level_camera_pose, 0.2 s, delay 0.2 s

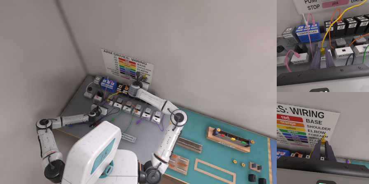R 69 931 667, 28 59 75, 93 1 -36, 17. L -234 1220 620, 30 55 78, 93 0 -36, 17. Base. Camera 1274, 2 86 51, 100 -3 0
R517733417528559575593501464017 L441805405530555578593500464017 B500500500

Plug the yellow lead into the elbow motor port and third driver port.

R517733417528559576593501464000 L441805405530555578593500464027
